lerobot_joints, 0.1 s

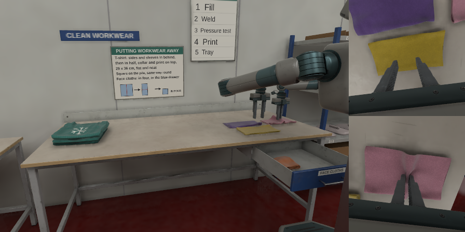R joints 72 22 -83 68 74 -84 46, 723 -152 836, 0 0 -100, 0 -100 0, 9. L joints 71 32 -78 106 75 -96 71, 575 131 906, -1 1 -100, 0 -100 -1, 49. Torso joints 743. Base. Camera -725 997 1285, 95 -19 -24, -20 -98 -2
{"right_j1.pos": 72.4, "right_j2.pos": 22.0, "right_j3.pos": -82.5, "right_j4.pos": 68.1, "right_j5.pos": 74.2, "right_j6.pos": -84.3, "right_j7.pos": 45.6, "right_grip.pos": 7, "left_j1.pos": 71.1, "left_j2.pos": 31.7, "left_j3.pos": -77.9, "left_j4.pos": 105.5, "left_j5.pos": 75.0, "left_j6.pos": -96.3, "left_j7.pos": 71.3, "left_grip.pos": 38, "t1.pos": 743.4, "forward.pos": 0.0, "left.pos": 0.0, "turn_left.pos": 0.0}

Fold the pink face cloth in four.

{"right_j1.pos": 74.7, "right_j2.pos": 22.9, "right_j3.pos": -81.3, "right_j4.pos": 70.6, "right_j5.pos": 75.6, "right_j6.pos": -87.5, "right_j7.pos": 46.7, "right_grip.pos": 6, "left_j1.pos": 71.0, "left_j2.pos": 31.8, "left_j3.pos": -77.9, "left_j4.pos": 105.6, "left_j5.pos": 75.0, "left_j6.pos": -96.3, "left_j7.pos": 71.3, "left_grip.pos": 38, "t1.pos": 743.6, "forward.pos": 0.0, "left.pos": 0.0, "turn_left.pos": 0.0}
